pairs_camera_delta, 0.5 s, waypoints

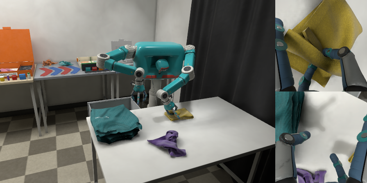R 9 62 1554, -2 92 39, 100 4 -5, 60, tips 0 -37 123, 96 0 109, 0 37 123, -96 0 108. L 292 175 1625, 50 71 50, 80 -60 5, 7, tips 0 13 121, 88 0 115, 0 -7 119, -84 0 117. Base. Camera 1615, 3 -92 -39

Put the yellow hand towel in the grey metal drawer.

R: position x=+0 y=+0 z=+0 grip=+1 thumb thumb_x=+0 thumb_y=+0 thumb_z=+0 index index_x=+0 index_y=+0 index_z=+0 middle middle_x=+0 middle_y=+0 middle_z=+0 ring ring_x=+0 ring_y=+0 ring_z=+0 | L: position x=-4 y=+1 z=-2 rotation rx=+0.2 ry=-0.3 rz=+0.6 grip=+25 thumb thumb_x=+0 thumb_y=+10 thumb_z=+2 index index_x=+9 index_y=+0 index_z=-7 middle middle_x=+0 middle_y=-15 middle_z=+4 ring ring_x=-10 ring_y=+0 ring_z=-7 | base forward=+0 left=+0 turn_left=+0.0
